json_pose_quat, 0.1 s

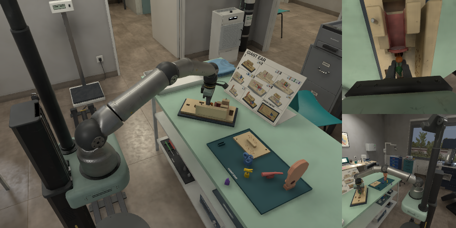R 700 237 65, 0 0 -100, -69 -72 1, 16. Base. Camera 47 -720 920, 31 71 -63, 91 -42 -2
{"arm": {"position": [0.700, 0.237, 0.065], "rotation": [0.003, 0.928, -0.371, -0.001], "gripper": 0.016}, "base": [0.000, 0.000, 0.000]}

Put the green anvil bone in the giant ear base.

{"arm": {"position": [0.700, 0.236, 0.062], "rotation": [0.003, 0.927, -0.376, -0.001], "gripper": 0.000}}
